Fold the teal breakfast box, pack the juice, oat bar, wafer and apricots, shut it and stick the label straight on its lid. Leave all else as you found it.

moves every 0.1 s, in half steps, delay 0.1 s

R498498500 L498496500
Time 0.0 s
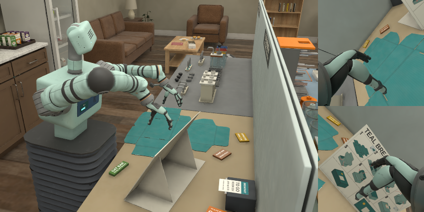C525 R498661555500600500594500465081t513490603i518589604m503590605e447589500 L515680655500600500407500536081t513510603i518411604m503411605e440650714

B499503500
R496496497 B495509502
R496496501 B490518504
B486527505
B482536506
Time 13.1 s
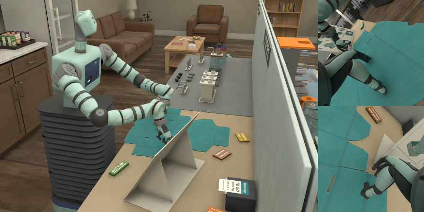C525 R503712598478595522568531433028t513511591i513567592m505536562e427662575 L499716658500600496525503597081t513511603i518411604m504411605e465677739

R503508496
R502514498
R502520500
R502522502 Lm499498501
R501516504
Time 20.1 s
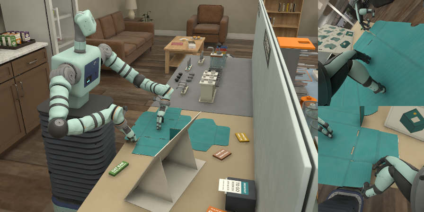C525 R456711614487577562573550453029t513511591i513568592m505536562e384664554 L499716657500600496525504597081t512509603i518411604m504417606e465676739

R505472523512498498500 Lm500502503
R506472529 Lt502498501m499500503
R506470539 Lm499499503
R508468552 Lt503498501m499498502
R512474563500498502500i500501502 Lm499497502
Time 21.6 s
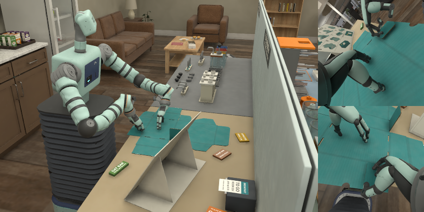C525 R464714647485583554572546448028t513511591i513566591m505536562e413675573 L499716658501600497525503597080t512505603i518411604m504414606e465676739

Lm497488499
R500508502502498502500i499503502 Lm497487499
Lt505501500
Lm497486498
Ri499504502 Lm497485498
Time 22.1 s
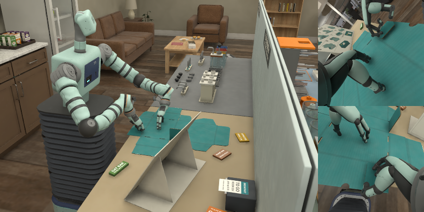C525 R464714647486584552573544448027t513511591i513566590m505536562e413675574 L499716658501600497525503597081t513506603i518411604m503414606e465676739

Lt506501500
Lm499494499
Ri499505503 Lm500499501
Ri499506503 Lm501503501
Lm501505502
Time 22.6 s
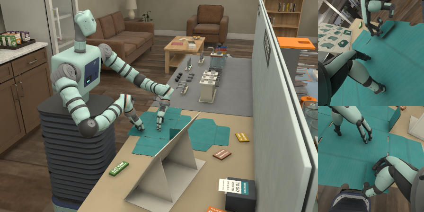C525 R464714647486584552573544448027t513511591i513566591m505536562e413675574 L499716658501600500525500597081t513507602i518411604m501399604e465676738

Lm502507502
R498504502i499507503 Lm502509502
R495476493503502505500 L499524506m502511503
R491446478503504505500i499507502 Lm502512503
R487436453499502504500i499503500 Lt504498501m502514503
R480446432493500503500i500500499 L497526508i499500500m502516503
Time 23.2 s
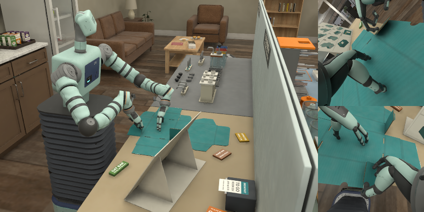C525 R463707643486583553571546447030t513511591i512572594m505536562e414672571 L499716658501600500525500597081t514509602i518411604m502400603e466676738

R478472418487500504500i501496498e462456445 Lm502518503
R478494409485500506500i501495498e451466452 Lm502519504
R481502416483500505500 Lt503497501m502520504
R483506425481500505500 Lm502521504
R490508420481500507500 Li499498499m503522503
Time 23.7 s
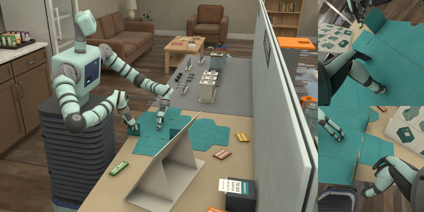C525 R457703620484589542570541441028t513511591i513568591m505536562e403660557 L499716657501600499525501597081t514510602i518412605m502403603e465676738

R502514409479500507500 Lm503523503
R522520408481500505500 Lm502524503
R544524414485500504500 Lm502524503
R557526420488500502500 Li500497499m502525503
R562526425488500502500 Lt503496501
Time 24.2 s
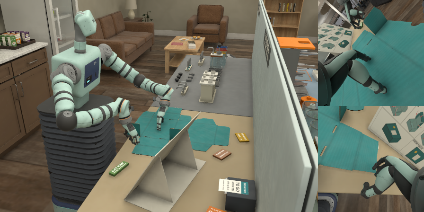C525 R462708595479594528568535435028t513511591i513568591m505536562e396654552 L499716657501600498525502597081t514510602i517412605m504406604e465676738

R557524434490500500500 Lm501526503
R549522447492500501500 Lt502496501m501526503
R531522472 Li501500500m501527503
R513522496 Li501501501
R503518507498500498500 Lm501528503
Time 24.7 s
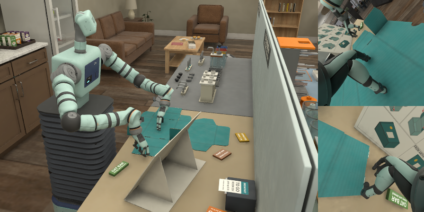C525 R473715581477595523567532433028t513511591i513568591m505536562e400656554 L499716657501600498525502597081t514511602i518410604m504407604e465676738

R502512510 Lt501495500i500501500
R505504521 Lm501529502
R508502530 Lm501530502
R506502523 L500526510
R504500511502500500500i500501501 Li500497499m501531501
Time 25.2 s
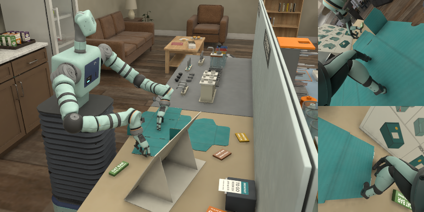C525 R474717585478595522567531433028t513511591i513567591m505536562e402659556 L499716657500600497525503597081t513510602i518414605m504407605e465676739

R501496504514500498500 Li500496499
R501490504529498494500 Lm500531500
R502486502535498493500 Lt501495501i500498499
R502484500536500491500 Lt500495501m500527500
R502484500536500491500i501497500e465506492
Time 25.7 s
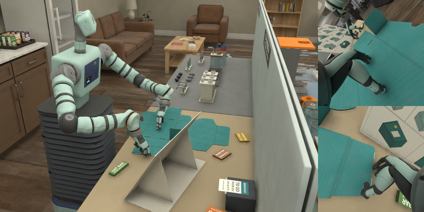C525 R474715585482589541569541441029t513511591i513570592m505536562e398658554 L499716657500600496525503597081t514509602i518410604m504420605e465676739

R500482502534500491500 Lt500496501m500516502
R501478504531500493500i501496500 Li500501501m500514503
R503474509527500494500 L500528512t499496501m500512503
R506472515521500495500i501495500 Li500501500m500510503
R505472523517498497500 Lm501509503
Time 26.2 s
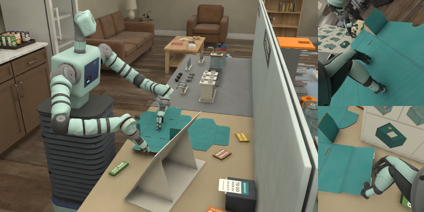C525 R474709586489575565573551454029t513511591i513569591m505536562e390659552 L499716657500600496525504597080t514508603i518411604m503421605e465676739

R506470529 Lt499498500m501506503
R507472535504498501500 Li500499500m501504503
R508472540i500497501 Lt499498500m501502504
R508474540i500498502 Lm500500503
R504482527 Lm500499503
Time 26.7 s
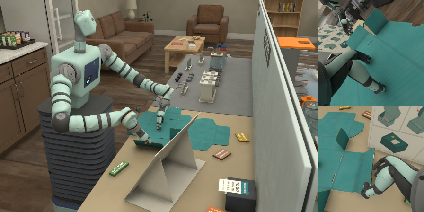C525 R476700592491572569574551456027t513511591i513565590m505536562e391656552 L499715657500600496525504597080t514507603i518410604m504420606e465676739

R502488514i500500502 Lm500497503
R503474519497500504500i500501502 Lm500496503
R508452530493500503500i500502500 Lm500494502
R514436551487500504500 Lm500493502
R521430572483500503500 Lm500492501
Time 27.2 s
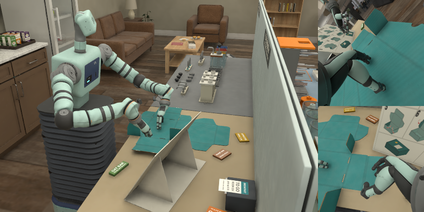C525 R477691599490574567573551455028t513511591i513566592m505536562e395652551 L499715658500600496525504597079t513506603i518411604m504418607e465677739

R526440591481498505500 Lm500490501
R527454597481498507500i500501500 Lm500489500
R518474564487500504500e566486533 Lm500487500
R507490521 Lm500486499
Lm500486499
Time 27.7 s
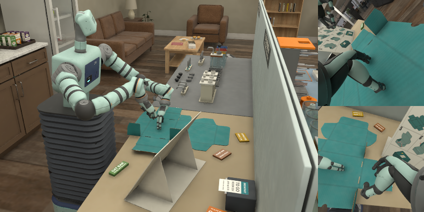C525 R483679619486582555571547448028t513511591i513568592m505536562e416644558 L499715658500600496525503597078t514504603i518411604m504416606e465676739

R501500496 Lm499485499
R502500498500500500500 Lm499484498
Lm499483498
Lm499481497
hold
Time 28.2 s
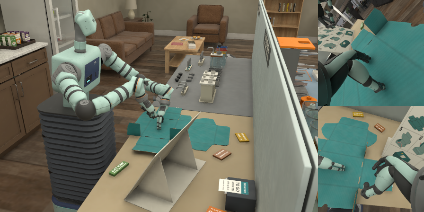C525 R483679619486582555571547448028t513511591i513568592m505536562e416644558 L499716658501600497525502597081t513505603i518411604m504410606e465676739

hold
Lm500498500
Lm500501501
Lm500503501
Lm500506502
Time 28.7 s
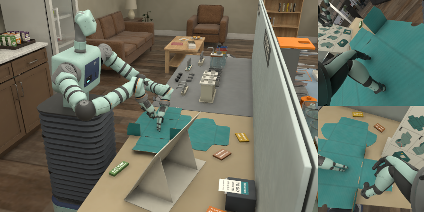C525 R483679618486582555571547448028t513511591i513568592m505536562e416644558 L499716658501600501525499597081t513506603i518410604m503397603e466675738

R500502498 Lm500508502
R497518481494500501500 Li500501500m500510503
R492538460487500504500 Lm500513503
R489554444483500505500 Lm501515503
R486564433479500505500 Lm501518503
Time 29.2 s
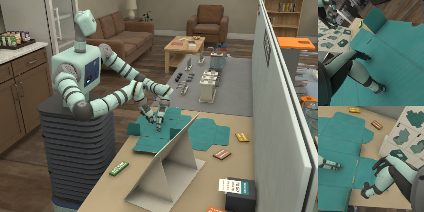C525 R481685612485585550570545445028t513511591i513568592m505536562e414645557 L499716657501600500525500597081t513507602i518411604m503399603e465675738

R485566431477500505500 Lm501520503
R483568430477500506500 Lm501520503
R483568428477500506500 Lm501521503
R485566431477500505500 Lm501521504
R488558437479500505500 Li500501500m500521504
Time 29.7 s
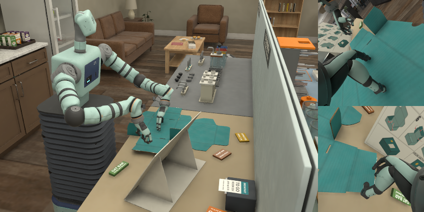C525 R476705591480593532568536437028t513511591i513568592m505536562e405649554 L499716657501600499525500597081t513508602i518412604m503405603e465676738

R490550450483500505500 Li500502500m500522504
R494540473490500502500 Li500503501m500523504
R499528496 Li500503501m501523503
R501520508498500500500 Li500504501m501524503
R504512511 Li500505501m501525503
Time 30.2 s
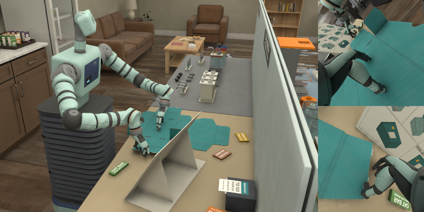C525 R473717582478595522568532433028t513511591i513568592m505536562e402653554 L499716657501600498525501597081t513509602i518414605m503406604e465676738

R507504519 Li500505501m501525503
R509502530 Li500505502m500526503
R506502525 Li500506502
R502500512502500500500 Li500506501m501526502
R501496504514500498500 Lm501526502
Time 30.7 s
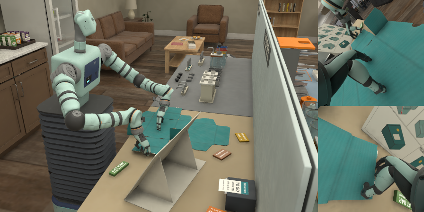C525 R475717586478595522568531433028t513511591i513567591m505536562e405655556 L499716657500600497525502597081t513509602i518417606m503408605e465676738

R500490500529500494500
R500486498535500493500 Lm500526502
R500484498536500491500 Lt499497500i500505501
R502482500536500491500e463504490
R502482500534500491500 Li500505501m500526501
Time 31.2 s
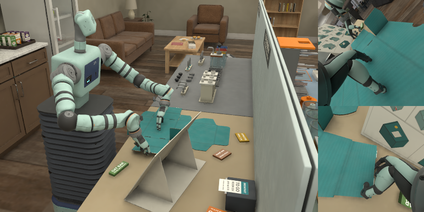C525 R475714587484587547570543444028t513511591i513568592m505536562e397654553 L499716657500600497525503597081t513509602i518419606m503409605e465676738

R502480502531500493500 Li500506501
R503474505528500492500 Lm501526501
R505470509521502493500
R504470515517500497500
R506470523
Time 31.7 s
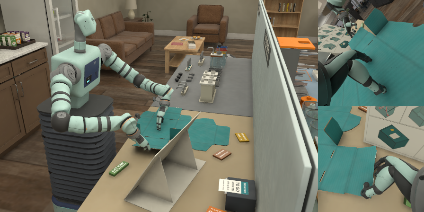C525 R475708588490573567573551455028t513511591i513568592m505536562e391654551 L499716657500600497525503597081t513510602i518419606m503411605e465676739

R508468528 Li499507501
R508468530i500499499 Lt500496501
R509468530
R507474519
R503482509
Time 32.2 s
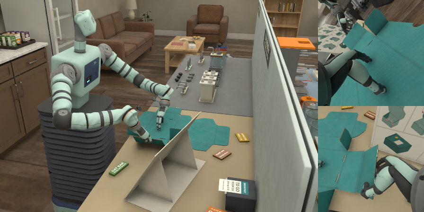C525 R477699595490572569574552457028t513511591i513567591m505536562e393652551 L499716657500600497525503597081t513510602i517419606m504411605e465676739

R504470515498500502500
R509450530493500503500
R516434555487500504500
R520428576483500503500
R526438593481500505500 Lm500523502
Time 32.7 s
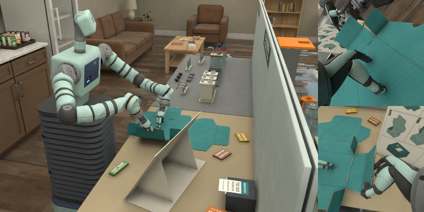C525 R479687603489576564573550453028t513511591i513568591m505536562e399646551 L499716657500600497525503597081t513509602i517420606m504411605e465676739

R527454601481500505500i500500501
R518474568488500502500
R508490526496500501500 Lt500497500i500506501
hold
Ri500499500
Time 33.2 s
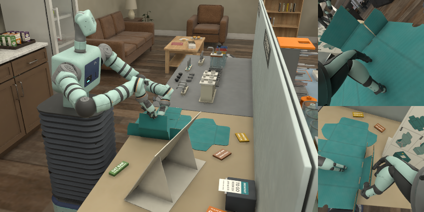C525 R483679619487582555571547447028t513511591i513568592m505536562e417640557 L499716657500600497525503597081t513509602i517420606m503411606e465676738

Li501505501m500522501
hold
R501500504
R503500507
Ri500499499 Lt500496501i501504501
Lm500521501
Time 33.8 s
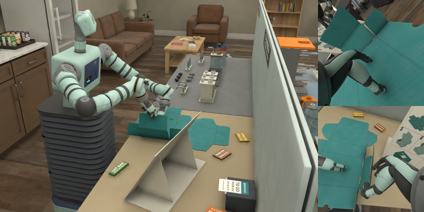C525 R483680620487582555571547448028t513511591i513567592m505536562e417640557 L499716657500600496525504597081t513509602i517421606m504412606e465676739

R502500502
Li501503500m500520501
Li501502500
Li501501500
Ri500501501 Lt500497500i501502500m500519501
hold
Li501503501
Lm500519502
Lt501497501
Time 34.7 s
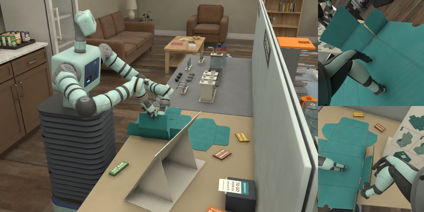C525 R483680619487582555571547448028t513511591i513568592m505536562e417640557 L499716657500600496525503597080t513509602i517420606m504412605e465676739

Li501501500m500518502
Li501500500
hold
Lm500517502
Li501499499
hold
Lt501498500i501499500
R498506490498500502500 Li501499500
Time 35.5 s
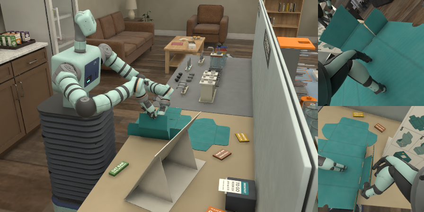C525 R483680619487582555571547448028t513511591i513568592m505536562e417640557 L499716657500600497525503597081t514508602i518419606m504411605e465676739

R491516464493500503500i500500499 Li500495499m499516502
R485528439490500502500e463508480 Li500495498
R480540422485500504500 Li500494498
R479548414483500503500 Li499496499
R483548412483500503500 Li499498500
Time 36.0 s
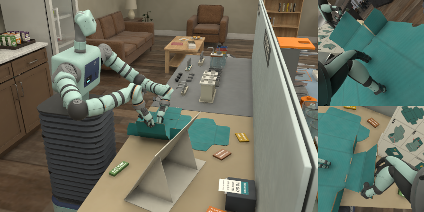C525 R479687604485586548570544444028t513511591i513568591m505536562e410641554 L499716657500600497525503597081t513508602i518413604m503411605e465676739

R495512428485500504500i500500501 L502512512i499499500
R513452454491500503500 L505484517m500515502
R526418478494490497500 L512456524508488503500t501500501
R523420497493472491500 L519436531507470505500t499503501m501499500
R513440508490456486500 L524444538509452505500m500488499e511480532
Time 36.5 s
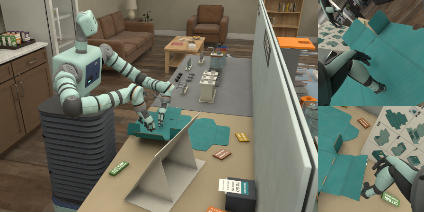C525 R481681589482590539574538444028t513511591i513568592m505536562e404636550 L502710661499600500518500598077t514507603i517411604m503425607e467674742

R505468519489446482500 L528466539509442507500t499503500m500487498
R502488525489442480500 L532484539509438507500t499501500m500490498
R504492525489440478500 L535490538509436507500
R505492523489440480500e497530504 L534490540509436509500
R502492525489440480500 L532488539507436509500
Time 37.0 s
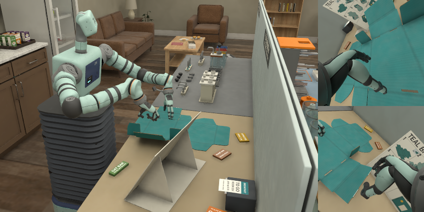C525 R483674594484597519597519488028t513511591i513568592m505536562e404637550 L510703671490599505463491592081t513511603i517411604m503411605e468670751

R500492524489438480500 L532488539507436507500
R500492524489438480500 L532486539509438507500
R501494522489444482500 L532486539509436507500
R501494518490454484500 L532488539509436507500
R500496512496468489500 L532488539509436507500
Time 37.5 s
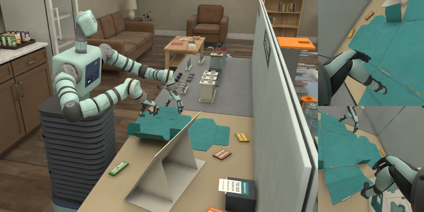C525 R484673599496600501591503541028t513511591i513568592m505536562e404643551 L520700682479598503418480553081t513511603i517411604m503410605e470665755

R499498506499486496500 L532488539509436507500e510486487
L532488539507436507500
L530488539509436507500
L527490537509442507500
L523490532507452507500
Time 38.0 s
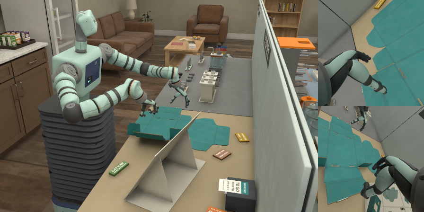C525 R485673600499600500587501550028t513511591i513568592m505536562e404644552 L529697692471596495404471495081t513510603i517411604m503410605e473660753

L517492523503466505500
L507494509502484500500
L500496502
hold
hold
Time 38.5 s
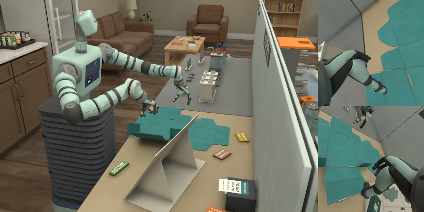C525 R485673600499600500587501550028t513511591i513568592m505536562e404644552 L532696696470595492408469475081t513510603i517411604m503410605e475657751

hold
hold
R496496501 L495496503
R494494499
hold
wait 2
